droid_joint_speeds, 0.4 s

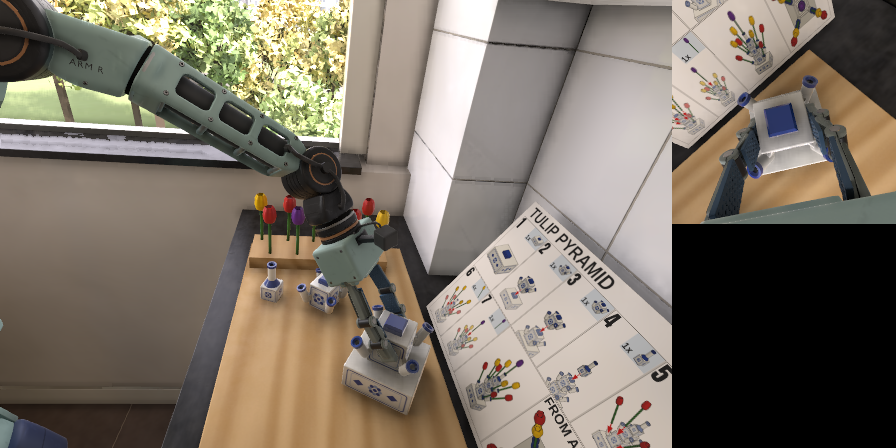R joints -9 40 -13 84 -30 36 -111, 705 -111 1027, 39 -42 -82, -73 -69 1, 57. Torso joints 389. Base. Camera 447 -464 1468, 33 80 -51, 94 -34 8

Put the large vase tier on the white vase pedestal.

[0.00, 0.00, 0.00, 0.00, 0.00, 0.00, 0.00, 0.46, 0.000, 0.000, 0.000, 0.000]
